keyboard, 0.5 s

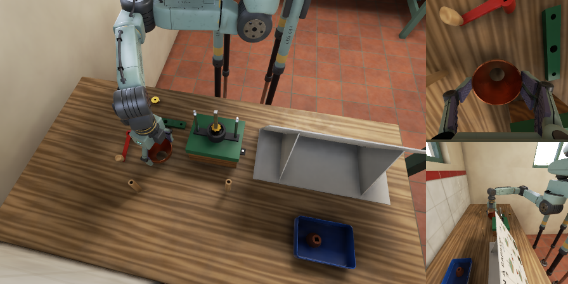R -193 668 325, 0 100 0, 46 0 89, 89. Base. Camera 725, -2 89 46, 100 2 0

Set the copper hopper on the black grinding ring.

> r13 x6
